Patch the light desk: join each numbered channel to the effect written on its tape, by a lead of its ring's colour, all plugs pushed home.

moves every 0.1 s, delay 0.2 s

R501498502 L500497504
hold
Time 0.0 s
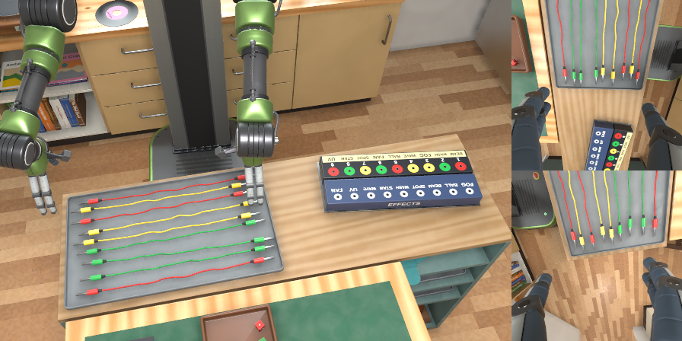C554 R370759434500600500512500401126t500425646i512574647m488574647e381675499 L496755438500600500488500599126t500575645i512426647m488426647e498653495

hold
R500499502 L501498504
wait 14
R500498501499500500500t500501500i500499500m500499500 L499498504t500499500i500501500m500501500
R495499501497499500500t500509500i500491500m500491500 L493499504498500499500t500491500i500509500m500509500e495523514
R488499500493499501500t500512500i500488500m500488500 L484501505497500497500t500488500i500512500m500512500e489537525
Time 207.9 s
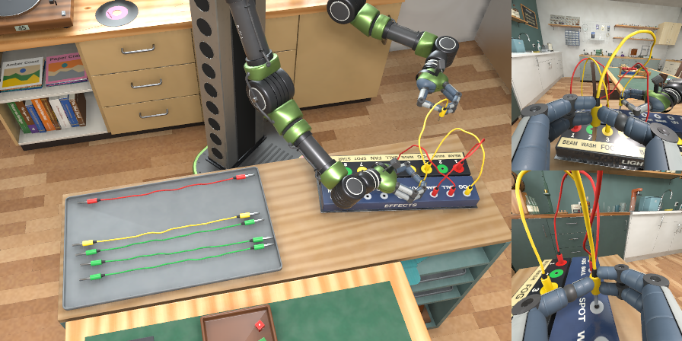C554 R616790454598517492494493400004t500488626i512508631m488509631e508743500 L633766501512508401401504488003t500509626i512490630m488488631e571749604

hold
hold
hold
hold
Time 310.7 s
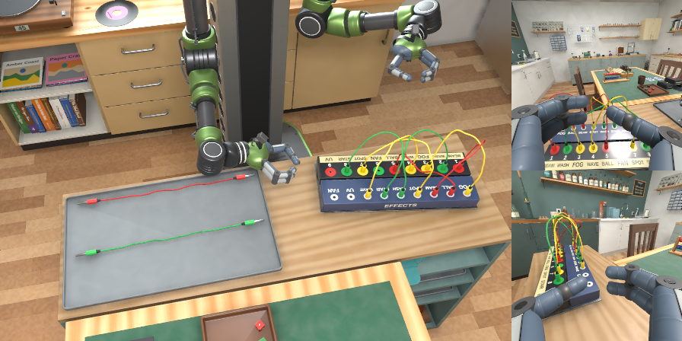C554 R524773457593514466467490406023t500479630i512519630m488519631e458752545 L605736501501511401401514501023t500521629i512481631m488481631e545750588

B494517425
B495516429
B495514437
B496512448
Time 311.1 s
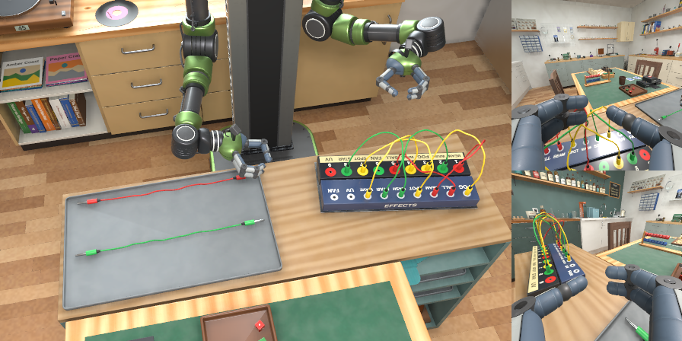C554 R504773460584514447448490415023t500479630i512519630m488519631e457752559 L592737486480511403403514521023t500521629i512481631m488481631e552750584

B497509461
B498505476
hold
hold
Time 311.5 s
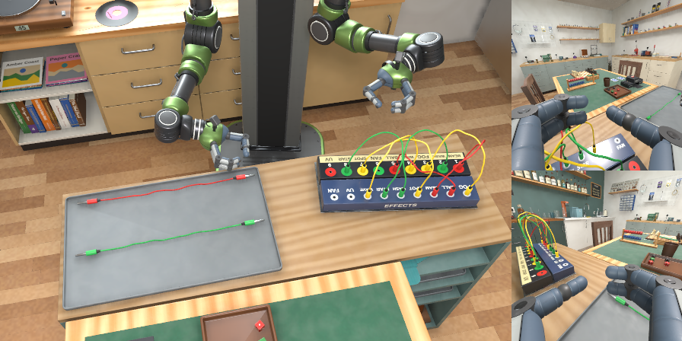C554 R489773464574514435436489424023t500479630i512519630m488519631e458752570 L581737476465511407408514536023t500521629i512481631m488481631e555750579

hold
hold
hold
R493503500499500503500t500502499i500498500m500498499 L492501499503502499500t500498500i500502500m500502500
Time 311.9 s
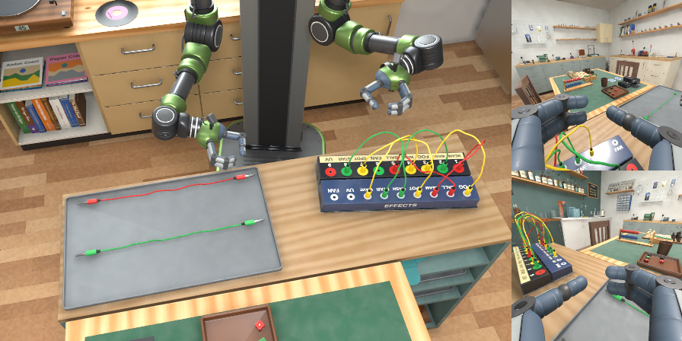C554 R487773465573514434434490425023t500479630i512519630m488519631e458752571 L579737476464511407408514537023t500521629i512481631m488481631e556750579

R484507498499501508500t500503498 L480502497508504498500t500497499i500502499m500502499
R469514494498501515500t500502500m500498500 L461506492515508495500t500498500i500502500m500502500
R455520491498502522500t500504498i500498499m500497499 L444510489522511492500t500496498i500503499m500503499
R444525489497501527500t500499500i500500501m500500501 L430517490527514489500t500500501i500500501m500500501
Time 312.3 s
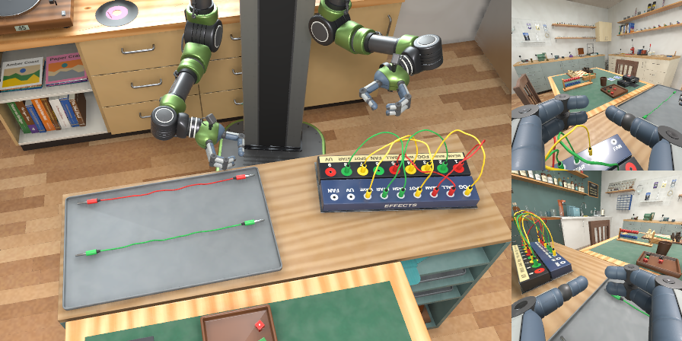C554 R486774465573516433435487425020t500481629i512518630m488518630e458752571 L577737475462513408409514539020t500519629i512482631m488482631e556750579

R438528488498501530500t500500501m500500501 L423524492529515486500
R435528488498500531500t500499501 L422532498528515484500t500501501m500499500
R434528489499500531500 L423539503527514482500
R434525490500499531500i500499499 L427546508525514480500
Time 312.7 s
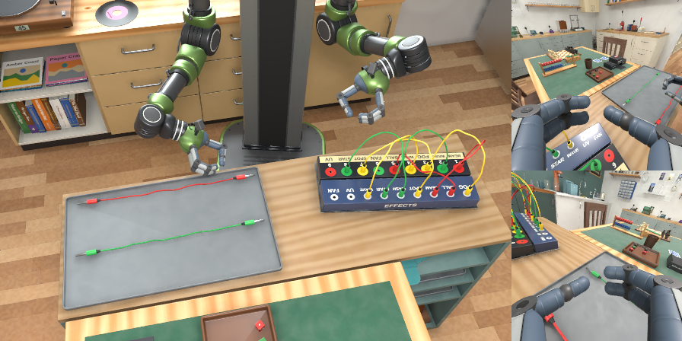C554 R471781461566531432439470427018t500482629i512517631m488517631e456752566 L558742472454539420416511553017t500518629i512483631m488483631e563751578

R434523491502499531500m500500499 L430552512523513478500
R432520492503498531500 L434557515520513475500
R430518493504497532500 L438562517518513473500
R425516495505496533500 L441564517515513471500
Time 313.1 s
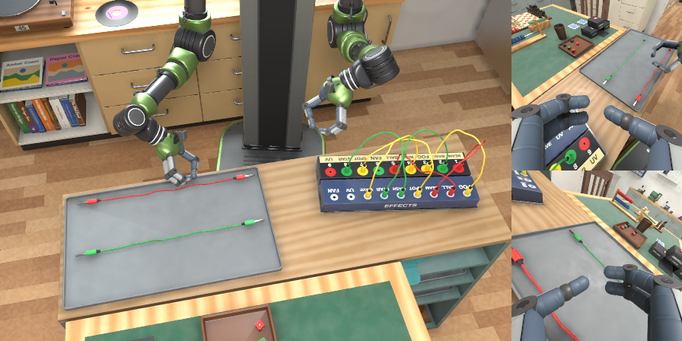C554 R451790458554550432453451427018t500482629i512517631m488517631e452751559 L536756473455567441427510567018t500518629i512483631m488483630e568752573

R421514496507495533500 L444563515512513469500
R417511498509495534500 L447560512508513467500
R415509499511495534500 L450555509504513466500
R414508501513494533500 L452549505499513466500
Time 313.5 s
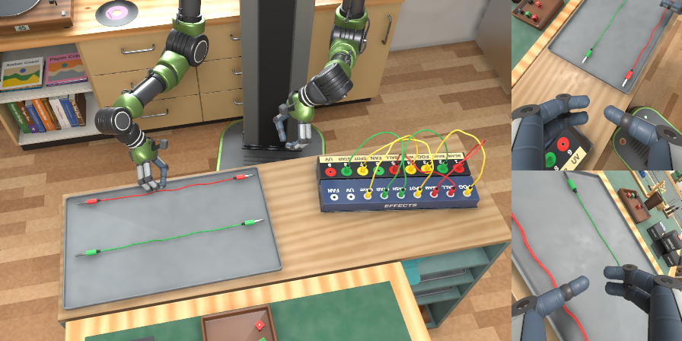C554 R428797456537568437474442423018t500482629i512517630m488517630e446749552 L517776478472587460440517579018t500518629i512483631m488483630e568752564

R414507502515494532500 L454543503495513467500
R416507503516494530500 L455537502491512470500
R421506503516495528500 L457531501489511473500
R435505503514496523500 L465523501489510479500
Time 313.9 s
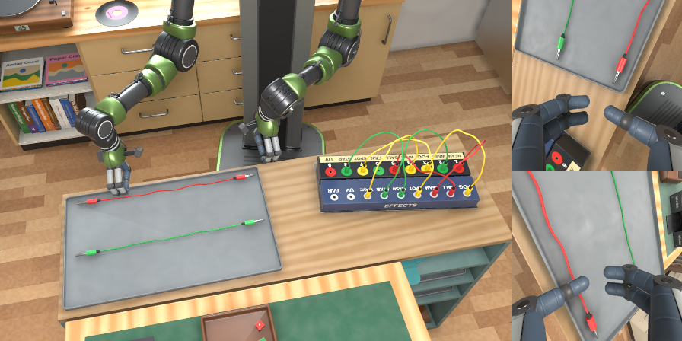C554 R401800456514584447498447415018t500482629i512517630m488517630e439745543 L503792480500593464461533586018t500518629i512483631m488483630e560750553

R452503502511497518500 L474516501491508484500
R472501502 L485509501494505491500
R487500501
L498501501
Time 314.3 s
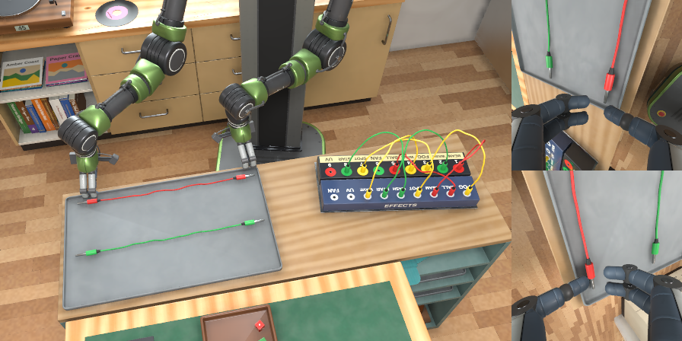C554 R378803457494592461515462409018t500482629i512517630m488517630e433740534 L491801479519586453481550584018t500518629i512483631m488483630e549748548

hold
hold
hold
hold
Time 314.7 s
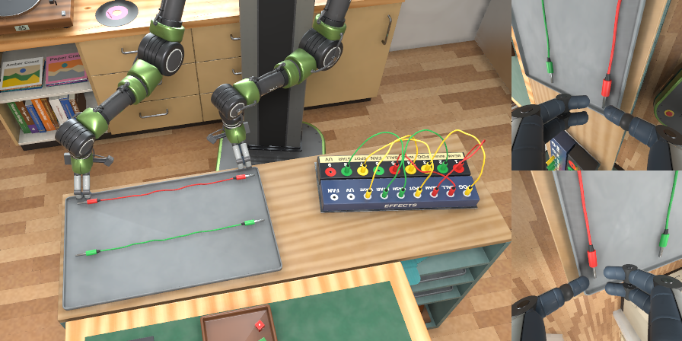C554 R375803457490593464517466408018t500482629i512517630m488517630e432739533 L489802479522584450485553583018t500518629i512483631m488483630e547747548

hold
R502498501
L502499500
hold
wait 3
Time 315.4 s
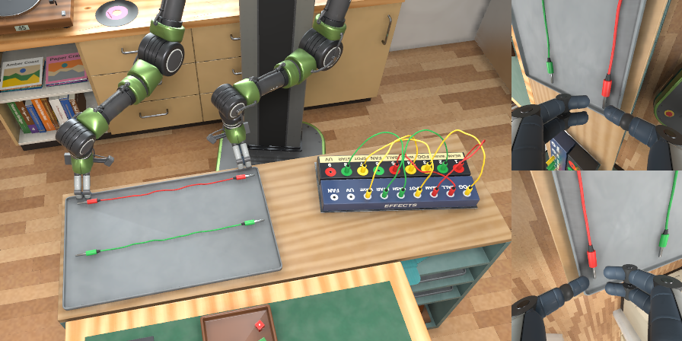C554 R375803457489593464517466408018t500482629i512517630m488517630e432739533 L489802479521584450485553583018t500518629i512483631m488483630e547747548

R503501500 L499502500504500501500
R504503498 L497506498508500502500
R507505497501500501500 L495511495514500503500
R509507496 L494514493519500503500
R510508495 L493516492522500504500
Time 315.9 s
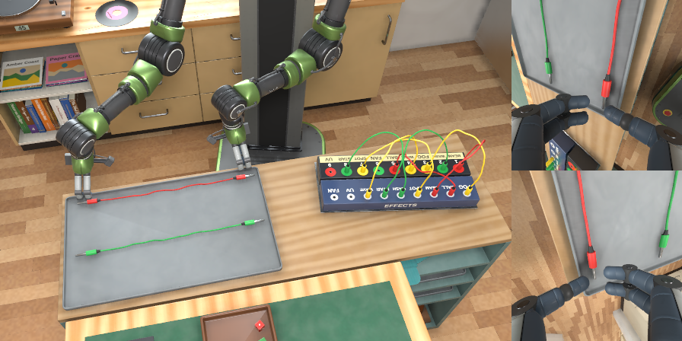C554 R375803457489593464517466408018t500482629i512517630m488517630e432739533 L489803479521586453484551585018t500518629i512483631m488483630e546747547

R510510496501501500500 L493516492523500504500
R509510497 L495515494521499504500
R507510497501501500500 L497513496519499504500
R506509496502500500500 L499511497517499504500
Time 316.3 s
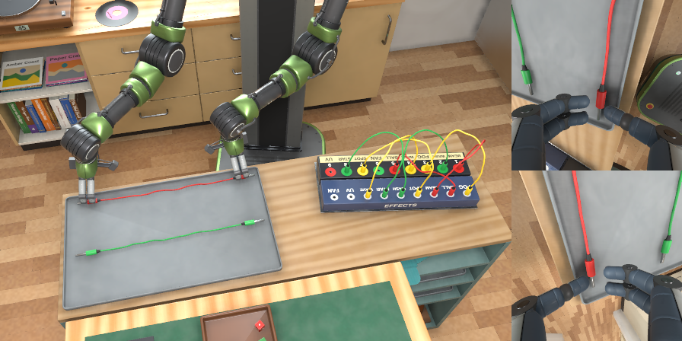C554 R378806455489593465517467407018t500482629i512517630m488517630e433738531 L487808477518594472483531593018t500518629i512483631m488483630e541743538

R504508494503500501500 L500509498514500503500
R503507494507500501500 L501506499510500502500
R502507494511500502500 L501504500506500501500t500501501
R502507496515500503500 L501503501503500501500t500502501
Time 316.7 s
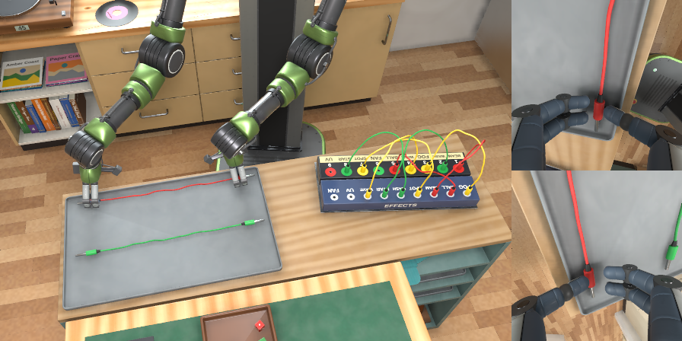C554 R380809454489594466516469407018t500482629i512517630m488517630e433737529 L486812476514599490481512597017t500517629i512483631m488483630e536738529

R502507499518500503500
R501506501517500503500 L501502501501500500500t500503502
R501505502514500503500t500499501 L501502501501500500500
R501504502509500502500 Lt500504502
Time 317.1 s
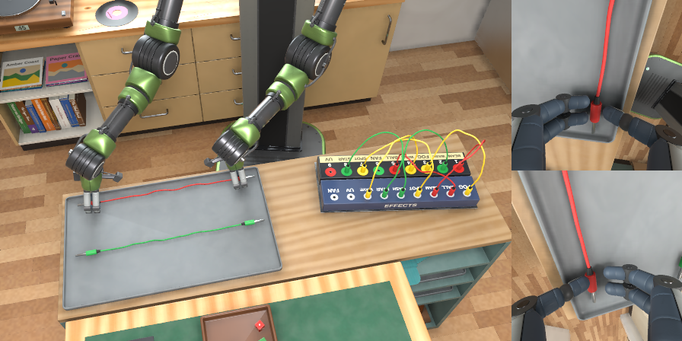C554 R380812452486597479517482403018t500483629i512517630m488517630e430730520 L486813476513599496481506598016t500516628i512483631m488483630e535736526

Rt500498502 Lt500504502
L501502502
Rt500499502 Lt500504503
hold
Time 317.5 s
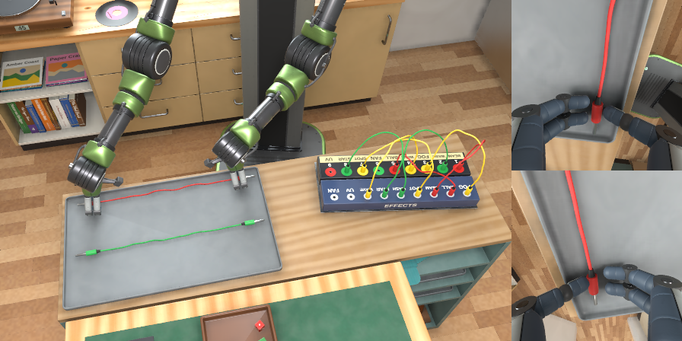C554 R380813453484598492517494402018t500482629i512517630m488517630e427721511 L486813476513599498481505598017t500517629i512483631m488483630e535735525

Lt500505503
Rt500504501i500496501m500496501 Lt500498502i500505500m500504501
Rt500505500i500495500 Lt500496501
R501501501t500505500m500495500 Lt500495500i500506499m500505500
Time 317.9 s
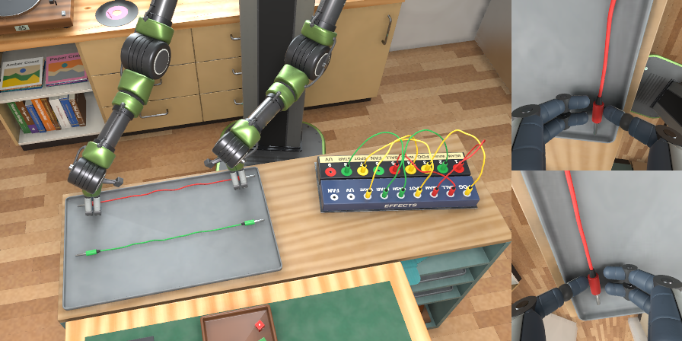C554 R380813453484598492517495402019t500481630i512517630m488517630e427721510 L486813476513599498481505598017t500517629i512483631m488483630e535735525

Rt500506500i500495500m500495500 L502503502t500495500i500506500m500505500
R501501500t500505500i500495500m500494500 Lt500501500i500501499m500506499
Rt500501500i500495500m500499500 Lt500493496i500506497m500506497
R501502500t500504497i500497498m500497497 Lt500485488i500512492m500512492
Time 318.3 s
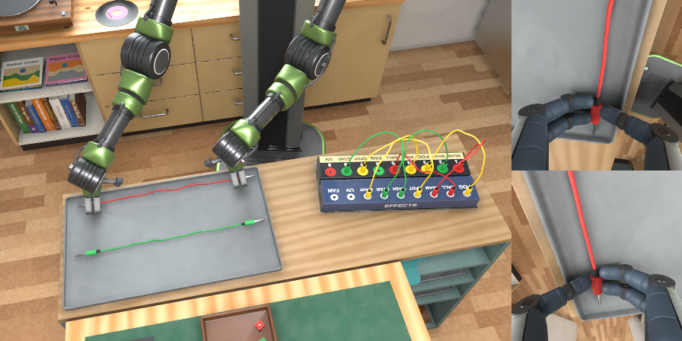C554 R380813453484598492517495402009t500486630i512512631m488512631e427721510 L486813476513599498481505598008t500512630i512488631m488487631e535735525

Rt500513491i500492494m500491493 Lt500479482i500517489m500516489
Rt500520485i500487490m500485490 Lt500481485
Rt500521484i500485490m500484490 Lt500483489i500518489m500517489
Rt500519487 L501500501t500484490
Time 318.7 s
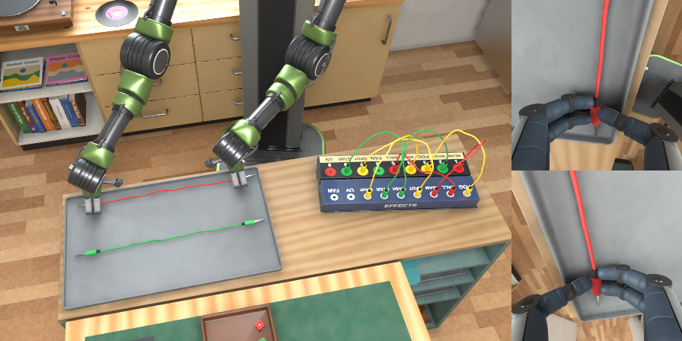C554 R380813453484598492517495402006t500487628i512510630m488511630e427720510 L486814476513599497481505598004t500509625i512488630m488488631e535735525

Rt500517488
R501500501t500516489
hold
hold
hold
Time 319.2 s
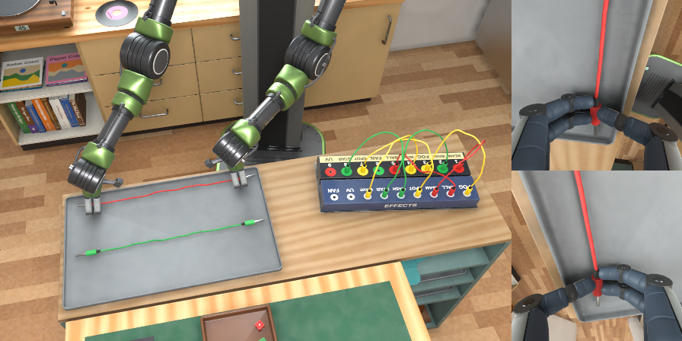C554 R380814453484598492517495402004t500490625i512510630m488511630e427720510 L486813476513599497481505598004t500509626i512488631m488488631e535735525

R501497501498500500500 L500497501498500500500
R503493501497500500500 L499493501495500499500
R506487501494500498500 L498487501491500500500t500485491i500518488m500518488
R511480499490501496500 L498480500488500501500
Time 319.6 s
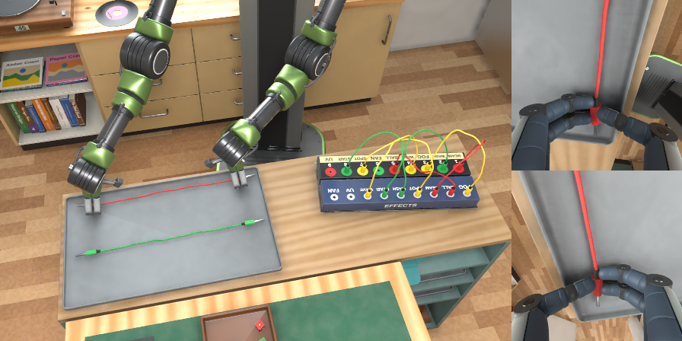C554 R380813452484598491517494402004t500490625i512510630m488511630e427720510 L486813476513599497481506598004t500509626i512488631m488488631e535736525

R522476494487502492500t500515490i500485490m500484490 L500476500488499507500
R535475486484504487500t500512494i500488493m500487493 L501474499489498515500
R551476476482506481500t500511494i500489493m500488493 L505475498492498524500
R562478468482507476500 L508476496495497531500
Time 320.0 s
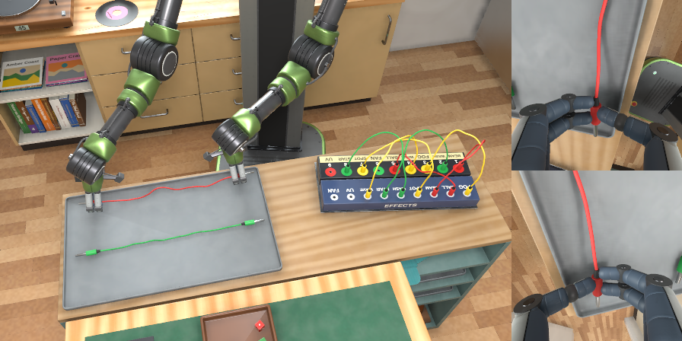C554 R383808451489598482515484403004t500490625i512510630m488511630e430729518 L485808475510598485480516597004t500509626i512488631m488488631e538739531

R570479466482508472500t500513492i500487492m500486492 L513475496495496535500
R574479466483508470500t500515490i500485491m500484491 L516474497494495537500t500485492i500518487m500518487
R577479471484509467500t500517488i500484489m500483489 L521471499491493537500
R579478476485509466500 L525470500489491537500
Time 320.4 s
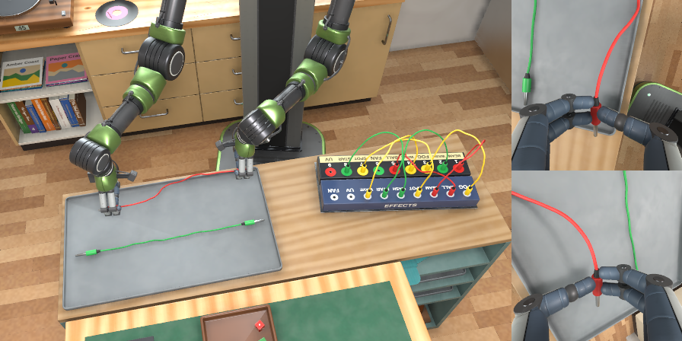C554 R402802441510593464502464407004t500490626i512510630m488511631e434733522 L486801474480596479472515595004t500509626i512488631m488488631e549746539

R580477483486509464500i500483489 L530468502487489536500
R581477489488509464500 L533468502485487535500
R581475497490509463500 L536468503483484533500
R582474503492508463500 L537468504482482531500i500519486m500518486
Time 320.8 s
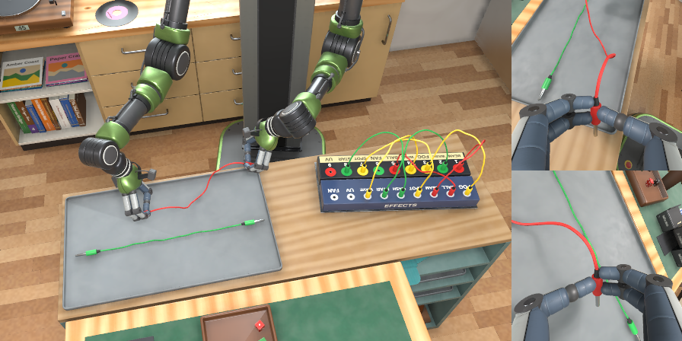C554 R426795433536578449478453414004t500490625i512510631m488511631e437736525 L493791474449579466458512590004t500509626i512488631m488488631e563751553

R581474510494507462500 L539468505481480529500
R581473515495506462500 L540469505481479526500
R580473520497505462500 L540470505480477524500
R579472523498504463500 L540470505481475521500t500486493
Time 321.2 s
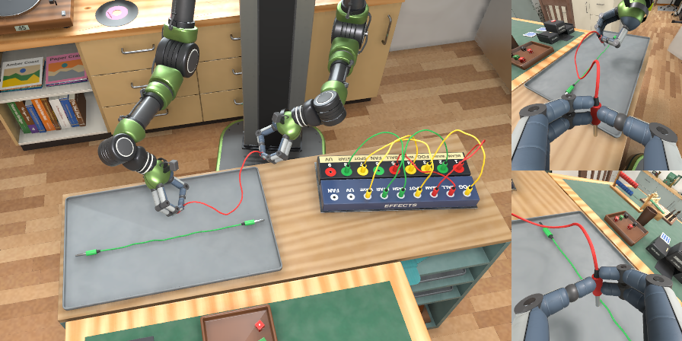C554 R452787434556556439454459421004t500490625i512510631m488511631e443742533 L504781474435551443439510579004t500509626i512488631m488488631e571752573

R575473525500503464500 L540471505481474518500
R570475525500502466500 L538472505483475516500
R557479521501501472500 L531478505486479512500
R542484516501501479500 L524483504490484509500
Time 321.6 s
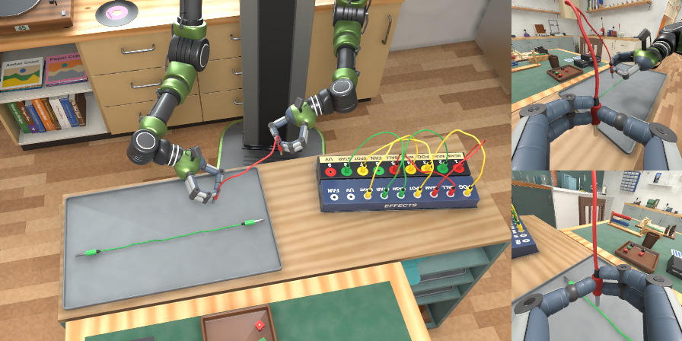C554 R476778440570530435439479424004t500490625i512510631m488511631e450747544 L516771475445524420419508559004t500509627i512488631m488488631e572748592

R525490510 L514490502494490505500
R513495506500500493500
L503498501
Lt500486494i500519485
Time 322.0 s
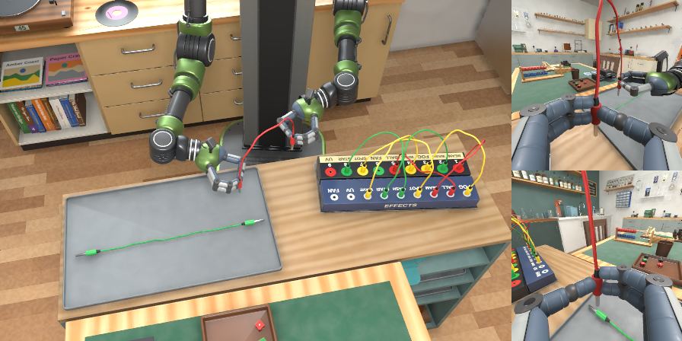C554 R489773445574515435435493425004t500490625i512510631m488511631e454749551 L523766475457510410410506543004t500509627i512488631m488488631e573745602

hold
hold
hold
hold
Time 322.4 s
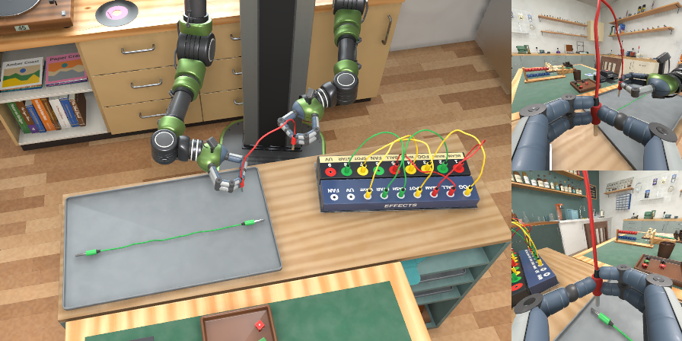C554 R490773445575514435435494424004t500490625i512510631m488511631e454749551 L524765475458509410410506542004t500509627i512488631m488488631e573744603

hold
R499500501 L499500501i500520484m500519485
hold
hold
hold
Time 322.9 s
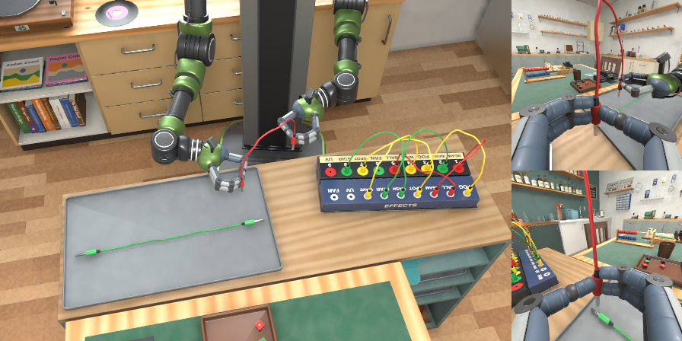C554 R490773445575514435435494424004t500490625i512510631m488511631e454749551 L524766475458509410410506542004t500509627i512488631m488488631e573744603

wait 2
B500499503
B500497512
L500499501 B500494525
B500490539
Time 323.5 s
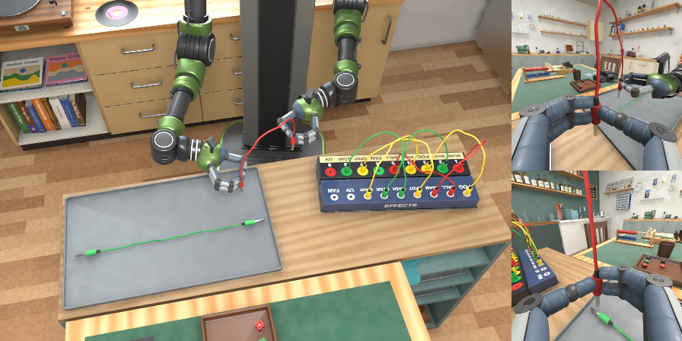C554 R490773445575514435435494424004t500490625i512510631m488511631e454749551 L524766475458509410410506542004t500509627i512488631m488488631e573744603

B499487551
B499485561
B500483569
Lt500487494i500520483m500519484 B500481576
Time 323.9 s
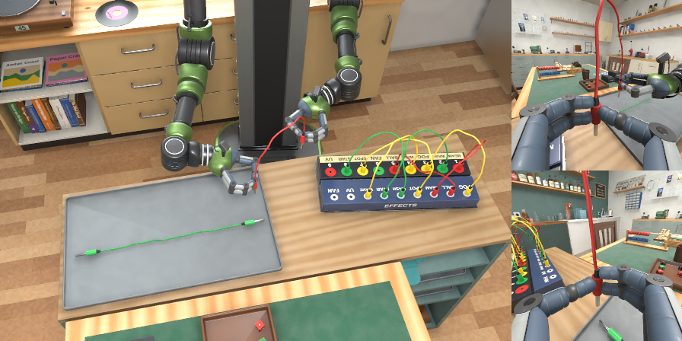C554 R501773443581514443443494418004t500490625i512510631m488511631e454749546 L532766477468509406406506533004t500509627i512488631m488488631e568744609

B500480580
B500480581
R500499501 B500480579
B500482575
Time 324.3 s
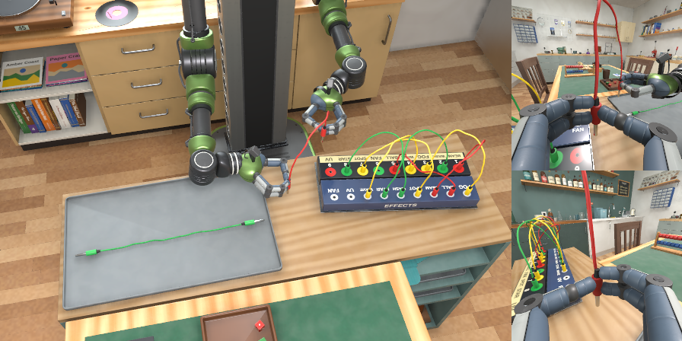C554 R524773444591514461461494408004t500490625i512510631m488511631e458749534 L547766483488509401401506513004t500510628i512488631m488488631e555744620

B500483568
B500485559
B499488549
B499491537
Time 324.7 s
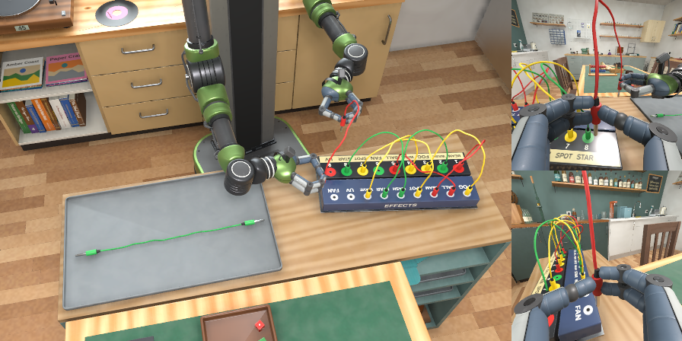C554 R547773450597514481482494402004t500490625i512510631m488511631e463749523 L561765493510509401401506491004t500510628i512488631m488488631e540744628

B500494524
hold
hold
hold
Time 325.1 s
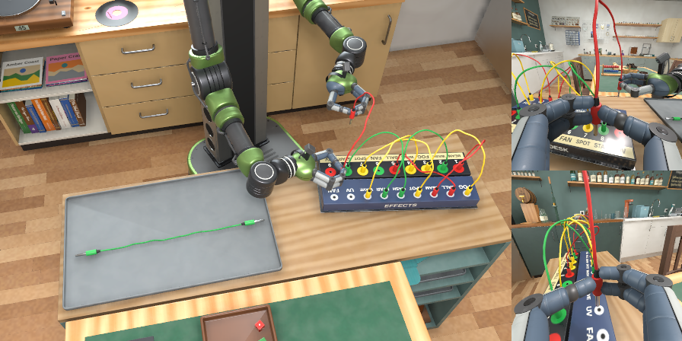C554 R559773455599514493493494400004t500490625i512510631m488511631e467749518 L568765499521509403402506480004t500510628i512488631m488488631e531744631

hold
hold
hold
hold
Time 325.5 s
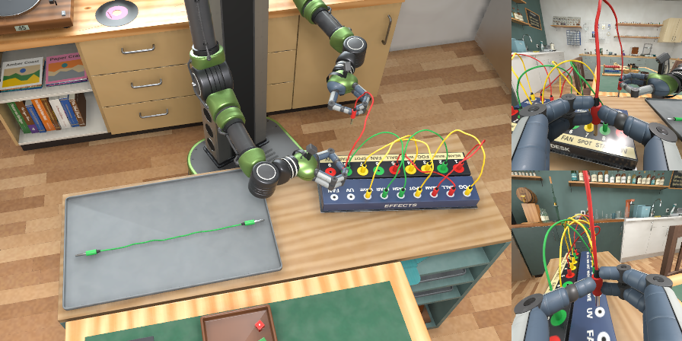C554 R559773455599514493494494400004t500490625i512510631m488511631e467749518 L568766499521509403402506479004t500510628i512488631m488488631e531744631

hold
R504505500 L507500501
R508511499499500501500 L515500501501500500500t500487495i500520482
R515521499498500502500 L527500501502500499500
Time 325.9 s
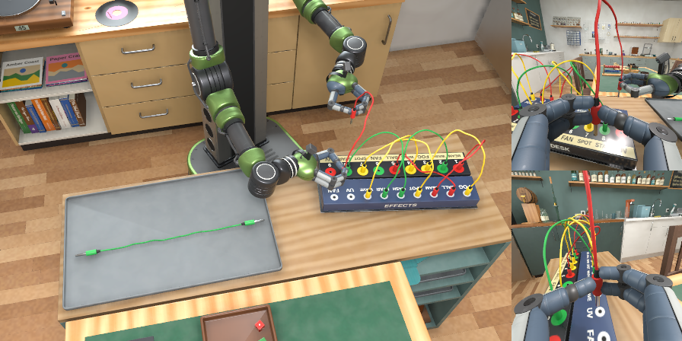C554 R559773455599514493494494400004t500490625i512510631m488511631e467749518 L568766499521509403402506479004t500510628i512488631m488488631e531744631

R519528497 L536500501503500499500
R520531498498501502500 L537500501
R518530499 L531500502502500499500
R513524500 L520499502
